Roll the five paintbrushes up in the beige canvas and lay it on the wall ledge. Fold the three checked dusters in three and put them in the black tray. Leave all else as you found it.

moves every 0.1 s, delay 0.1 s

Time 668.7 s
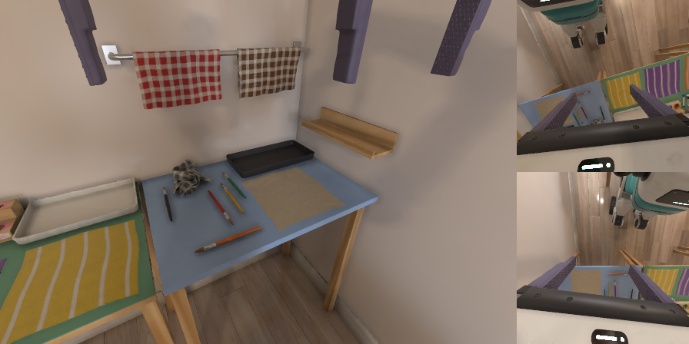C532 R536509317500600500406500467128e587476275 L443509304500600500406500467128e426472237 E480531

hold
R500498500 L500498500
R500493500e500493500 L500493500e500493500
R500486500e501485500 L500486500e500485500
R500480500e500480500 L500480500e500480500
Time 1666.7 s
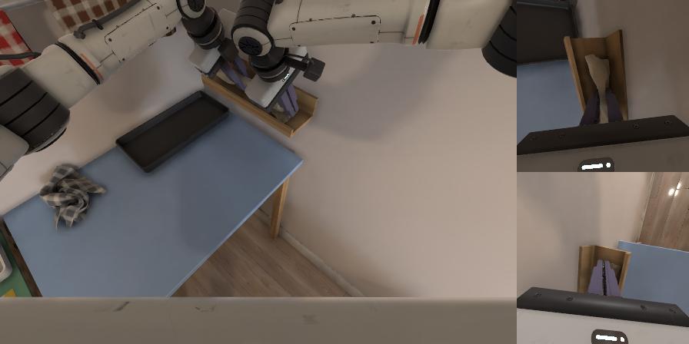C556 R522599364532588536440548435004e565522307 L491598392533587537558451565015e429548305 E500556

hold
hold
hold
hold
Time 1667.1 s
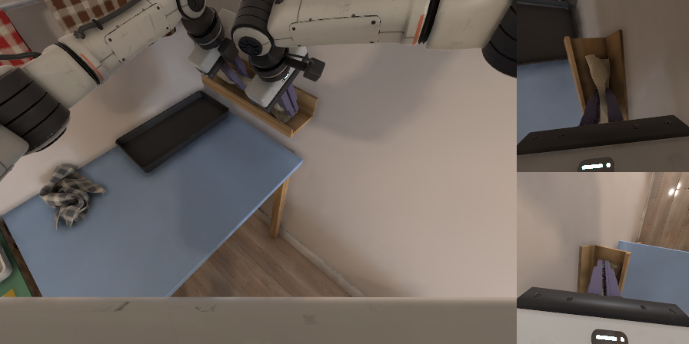C556 R522599364532588536440548435004e565522307 L491598392533587536558451565015e429548305 E500556

hold
hold
hold
hold
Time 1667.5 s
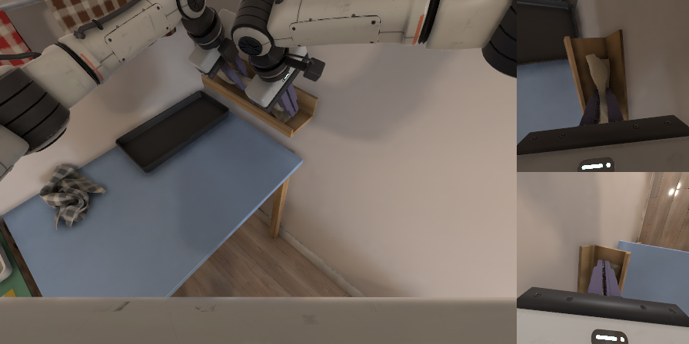C556 R522599364532588536440548435004e565522307 L491598392533587536558451565015e429548305 E500556

hold
hold
hold
hold
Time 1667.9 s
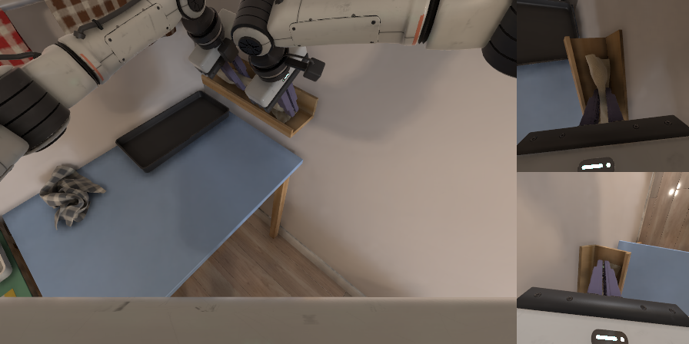C556 R522599364532588536440548435004e565522307 L491598392533587536558451565015e429548305 E500556

hold
hold
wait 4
R501500501500500499503
hold
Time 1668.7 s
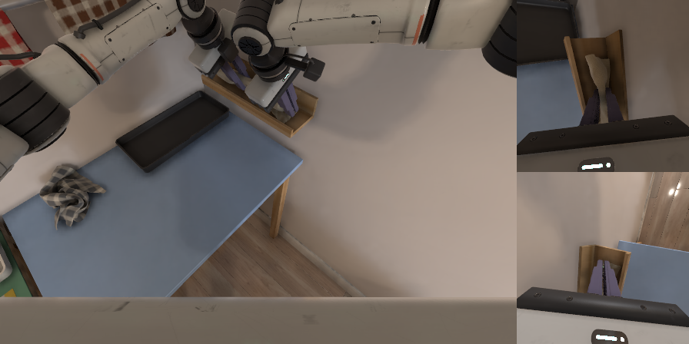C556 R522599364532588536440548435004e565522307 L491598392533587537558451565015e428548305 E500556

R500500500500500500505 L500501500499500500503
hold
R500500500500500500503 L500501500500500500507
L499500500
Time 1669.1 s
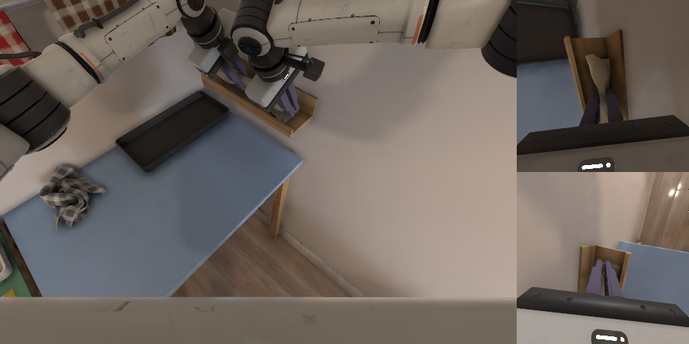C556 R522599364532588536441548435008e565522307 L491598392533587536558451565015e429548305 E500556

R499500500500500500503 L499499500500500500503
R499499500 L499498499
R500499500500500500503 L499498499500500500504
R500499500 L499498499
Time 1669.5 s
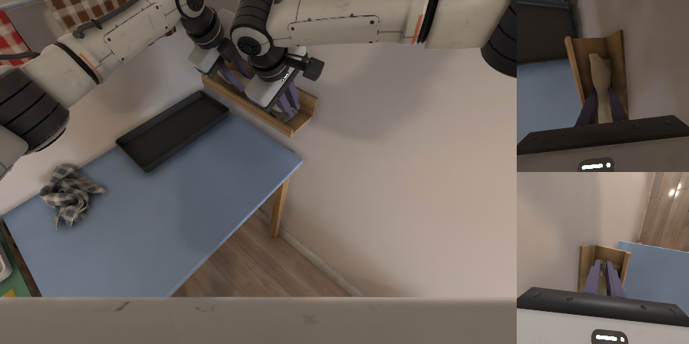C556 R522599364533588536441548435014e565522307 L491598391533587536558451565025e428548304 E500556

R500499499500500500503 L499499499500500500503
R499499499 L498499499
R499499500500500500503 L498499498500500500504
R499499500 L499499498
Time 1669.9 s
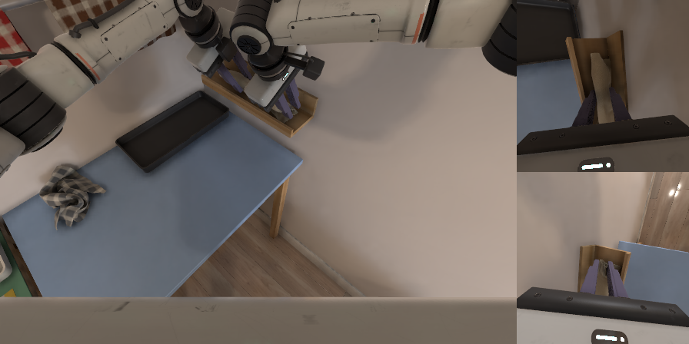C556 R522598364533588536441548435020e565522307 L490598391533587536558451565032e427548304 E500556

R500499500500500500503 L499499499500500500504
R500499499 L499499499
hold
L500500499
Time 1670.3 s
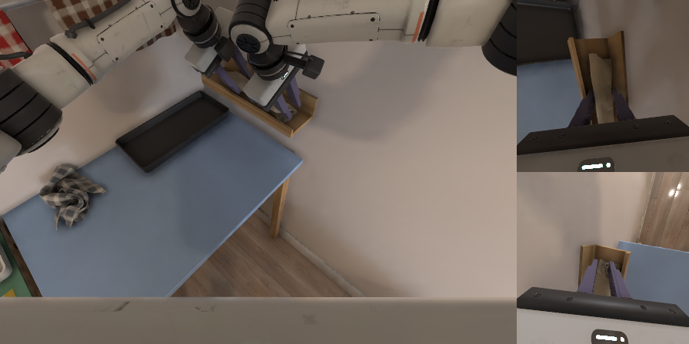C556 R522598364533588536441548435026e565522307 L490597390533587536558451565040e426548304 E500556

L500500499
hold
hold
hold
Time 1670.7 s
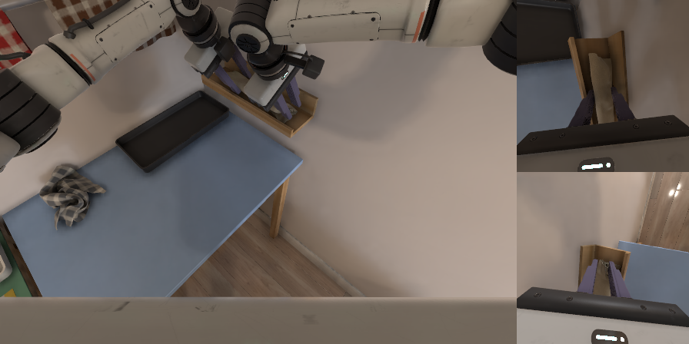C556 R522598364533588536441548435026e565522307 L490597390533587536558451565040e426548304 E500556

hold
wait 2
R500499499 L499499500
L499498499
R500498498 L499497498
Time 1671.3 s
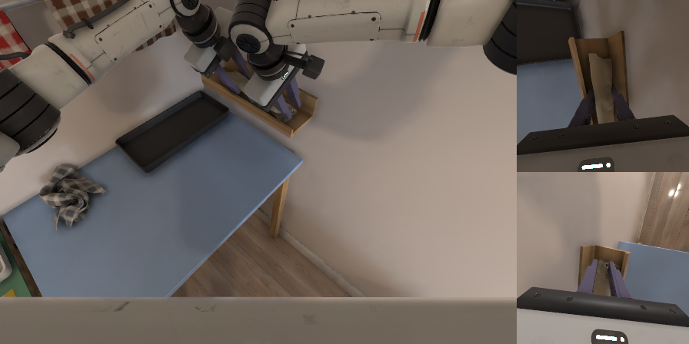C556 R522597364533588536441548435026e565522307 L490597390533587536558451565040e426548304 E500556

R500497497 L498497498e495494500
R500496497 L497496498e495495500
R500496497 L498495498
R500496496 L498496497
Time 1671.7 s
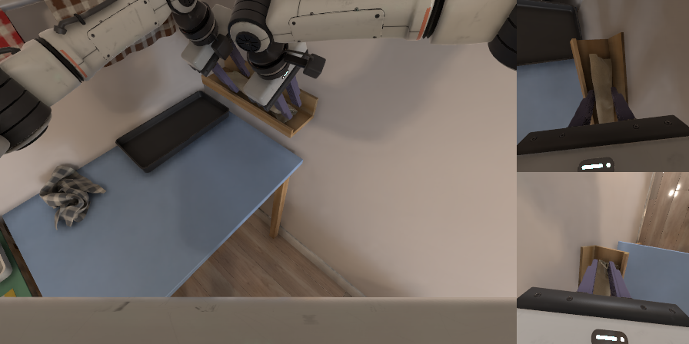C556 R522596363532588536441548435026e566521306 L489595389533587536558451565040e424547304 E500556

R500495496 L497495497
R499494496 L497494497
R499494496 L498494498
R499495495 L498494498
